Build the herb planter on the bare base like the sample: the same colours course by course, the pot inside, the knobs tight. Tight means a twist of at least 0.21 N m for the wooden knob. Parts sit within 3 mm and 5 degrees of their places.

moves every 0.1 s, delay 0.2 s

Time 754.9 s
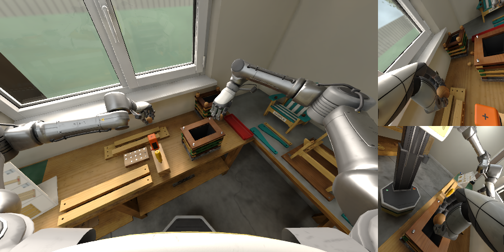C548 R546622375500600500423500436023t515531634i526569635m507571635r489565631e611560322 L450625378499600508465507406021t516468634i525429635m507431635r489434631e371573299 E500549

R509521495500495500500t495524492i498487496m500490496 L553510503505482499500t497475491m500507498r500501500e554538528
Rt494519494i498489497m500492497 L553510503505482498500t497476491i498517494e558533526
R501500498t494518495 L552510502505483498500t497477492i498516495m500506498e559530522
Rt494518495i498490497 L549510501505484498500t496479493i498515495m500505498e559527518
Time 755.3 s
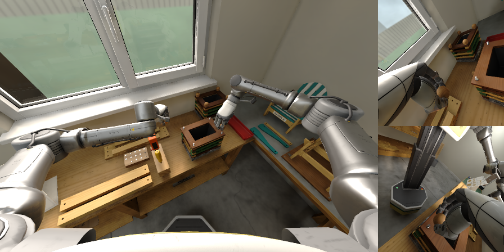C548 R551634373499600500429500430023t515531634i526569635m507571635r489565631e610565321 L468629379499599513486512402021t516468634i525429635m507431635r489435631e386586307 E500549

Rt494518495 L542508501504487499500t496480493
Rt494518495 L531506501503490499500t496481494i498514496
Rt494517495i499491497 L519503501502494499500t496481494
Rt494517495m500493497 L507501500t496480494
